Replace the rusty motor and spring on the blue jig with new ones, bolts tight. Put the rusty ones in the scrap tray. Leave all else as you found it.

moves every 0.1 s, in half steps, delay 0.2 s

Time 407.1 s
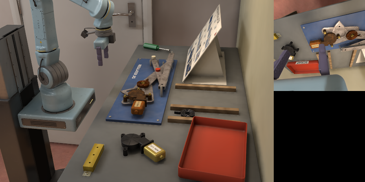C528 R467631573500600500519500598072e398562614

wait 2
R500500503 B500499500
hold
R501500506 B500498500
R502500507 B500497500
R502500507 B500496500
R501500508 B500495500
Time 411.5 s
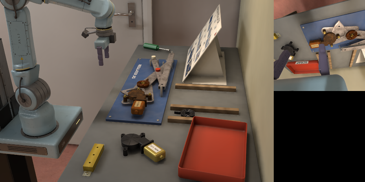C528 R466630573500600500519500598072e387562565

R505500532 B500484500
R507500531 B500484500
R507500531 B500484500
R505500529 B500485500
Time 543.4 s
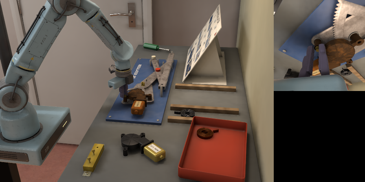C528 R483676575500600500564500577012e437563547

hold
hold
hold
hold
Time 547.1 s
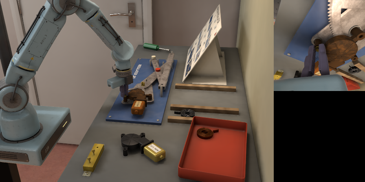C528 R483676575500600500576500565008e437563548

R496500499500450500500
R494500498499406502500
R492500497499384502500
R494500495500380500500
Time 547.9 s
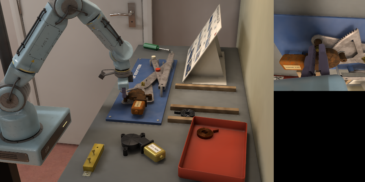C528 R482676575500600500482500598008e440564539

R501500493498400499500e517512462
R502500494498416499500
R501500496500450500500
R501500498500482500510
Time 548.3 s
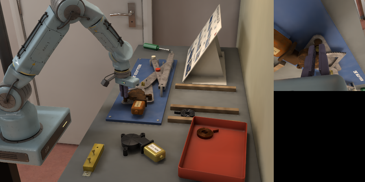C528 R482676573500600500415500553008e443566531

R501500498500498500503
R501500498500506500500
R499500502500542500500
R498500506500582500500
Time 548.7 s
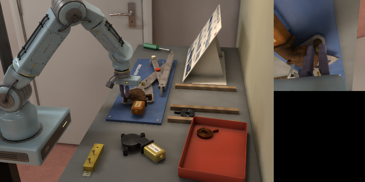C528 R482676573500600500405500533012e444567529

R498500509500602500500
R501500508500606500500
R502500507500606500500
R503500505500606500500
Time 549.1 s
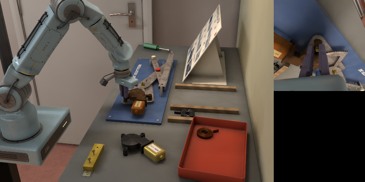C528 R481676574500600500441500581012e441565536

R505500504500604500500
R505500504500604500500
R506500502500606500500
R507500501500602500500
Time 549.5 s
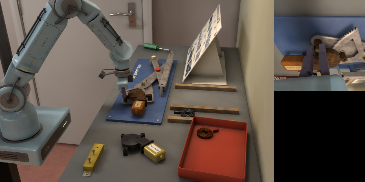C528 R482676575500600500507500600012e439564542

R506500499500574500500
R501500498500542500488
R498500499500516500500
hold
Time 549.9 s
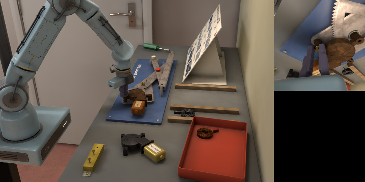C528 R483676575500600500573500569012e436563549

hold
hold
hold
R498500499500494500500
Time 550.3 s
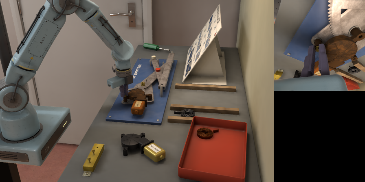C528 R483676575500600500576500566009e436563549

R496500499500456500500e510502477
R494500498500410500500
R492500497499386502500
R494500495499380502500
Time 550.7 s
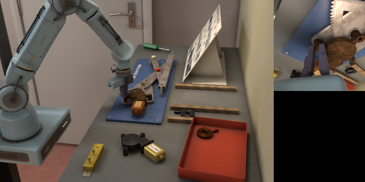C528 R483676575500600500559500581009e438563545

R495500493499380502500
R496500492499380502500
R498500493499384502500
R501500493499388502500
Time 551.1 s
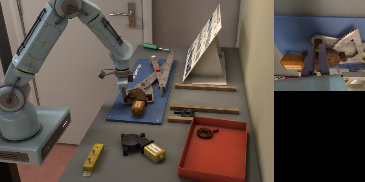C528 R482676575500600500484500599009e440564539

R501500493500400500500
R502500494500414500500
R502500497500446500500
R502500497500478500500
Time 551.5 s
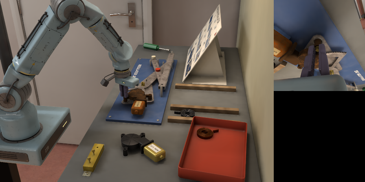C528 R481676573500600500412500548009e444566530

hold
hold
R501500498498502499510
hold
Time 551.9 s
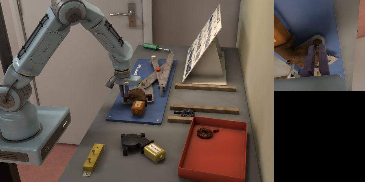C528 R482676573500600500405500532009e444567529

R503500500500504500500
R503500502500538500500
R502500507500580500500
R500500510501602498493e489492530
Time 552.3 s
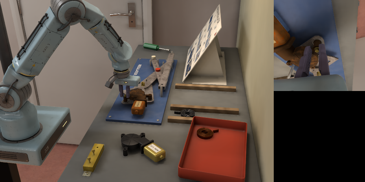C528 R481676573500600500406500533018e444566529

R501500508501606498500
R502500507500606500500
R504500508500606500500
R506500505500606500500
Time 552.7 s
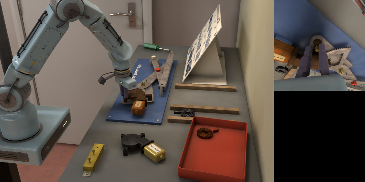C528 R481676574500600500448500585012e442565535

R506500502500604500500
R506500502500604500500
R504500501500604500500
R503500500500576500500
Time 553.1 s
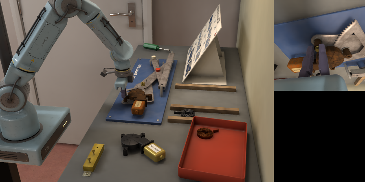C528 R482676575500600500525500597012e439563543

R501500498500542500488
R501500498500518500500
hold
hold
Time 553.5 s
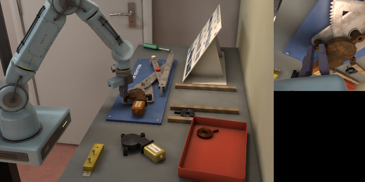C528 R483676576500600500574500567010e437563549

hold
hold
R500500497500498500500
R497500498500460500500
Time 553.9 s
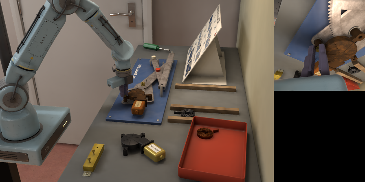C528 R483676576500600500575500566009e437563549

R495500496500412500500
R495500496499386502500e518504458
R497500495499382502500
R498500493500382500500
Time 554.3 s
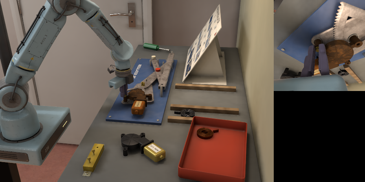C528 R482676575500600500541500591009e439563544

R498500493500380500500
R501500493500382500500
R501500493500386500500
R502500494500396500500
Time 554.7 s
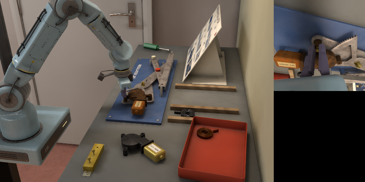C528 R481676574500600500455500589009e442565535

R504500495500412500500
R502500497500440500500
R503500500498476499510
R503500500498494499500
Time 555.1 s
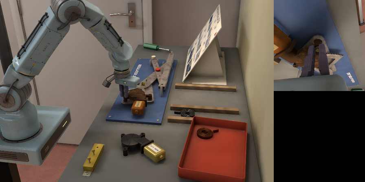C528 R481676573500600500410500543009e444566530

R502500501500500500500
R500500503500532500500
R502500507500574500500
R500500510500600500493e488492529
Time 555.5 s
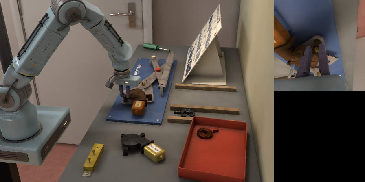C528 R481676573499600500406499533018e444566529

R501500508500604500500
R503500505500604500500
R503500505498604499500
R503500505498606499500
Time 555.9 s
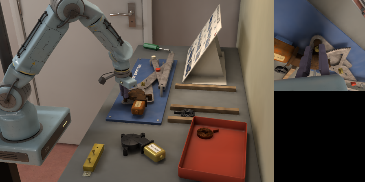C528 R481676574499600500455499589012e441564537

R506500505500606500500
R506500502500606500500
R504500501500604500500
R503500500500580500500
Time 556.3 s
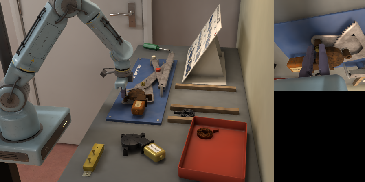C528 R482676575500600500523500597012e439563543

R501500498500546500488
R501500498500520500500
R500500500500506500500
hold
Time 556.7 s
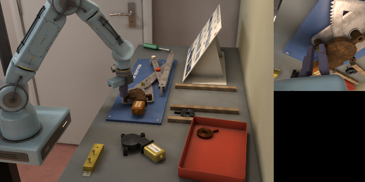C528 R483676575499600500574501567010e437563549

hold
hold
R498500499500498500500
R498500499500464500500
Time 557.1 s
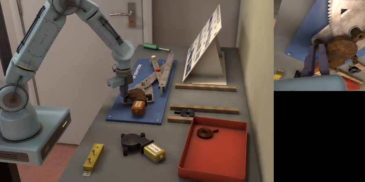C528 R483676575499600500576501565008e437563549

R494500498500416500500
R494500498500388500500e515504458
R495500496500382500500
R497500495500382500500
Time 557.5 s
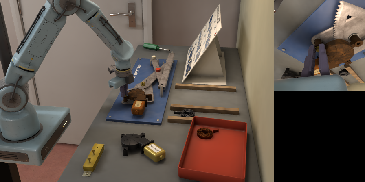C528 R483676575500600500552500585008e438563546

R498500493500384500500
R498500493500386500500
R501500493500386500500
R502500494500396500500
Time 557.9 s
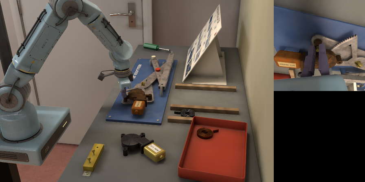C528 R481676574500600500456500590008e442565535

R502500494500412500500
R502500497498440499500
R501500498498476499510
R501500498500494500503
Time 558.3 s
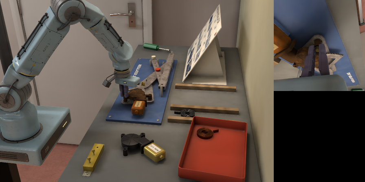C528 R482676573500600500407499538008e444567529

R501500498500500500500
R500500503500530500500
R498500506500572500500
R498500509500598500500e488490531
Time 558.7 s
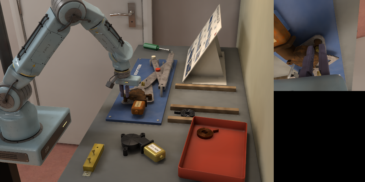C528 R482676573500600500405499532012e444567529

R499500507500606500500e490492533
R503500505500606500500
R503500505500606500500
R503500505500606500500
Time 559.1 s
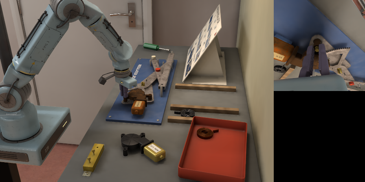C528 R481676574500600500453500588012e441564537

R505500504500606500500
R506500502499606502500
R506500502500606500500
R504500501500582500500
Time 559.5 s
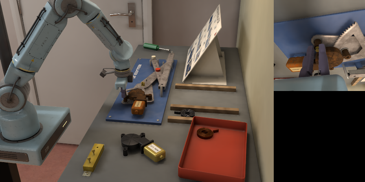C528 R482676575500600500521500598012e439563543

R501500498500550500488
R501500498500522500500
hold
hold
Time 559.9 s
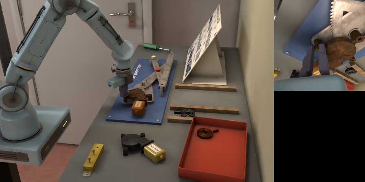C528 R483676575500600500573501568010e437563548

R500500500500500500500
hold
hold
hold
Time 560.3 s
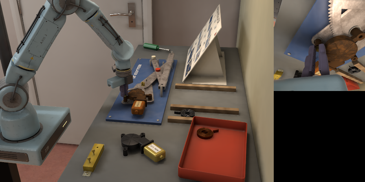C528 R483676575500600500576500566008e437563549

R498500499500450500500e507502478
R494500498500400500500
R494500498500384500500
R495500496500382500500
R497500495500382500500
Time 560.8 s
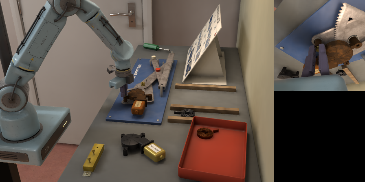C528 R482676575500600500537500593008e439563543

R497500495500384500500
R499500494500386500500
R499500494500388500500e519512459
R502500494500400500500
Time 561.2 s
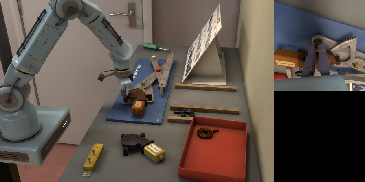C528 R482676574500600500460500592008e441564537

R501500496500418500500
R502500497498450499500
R501500498498484499510
R500500500500498500504
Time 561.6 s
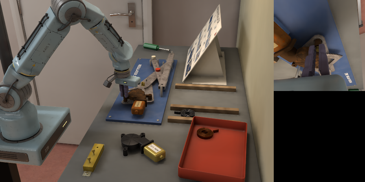C528 R482676573500600500407500536008e444567529

R500500500500506500500
R500500503498540499500
R498500506498582499500
R498500509500602500500
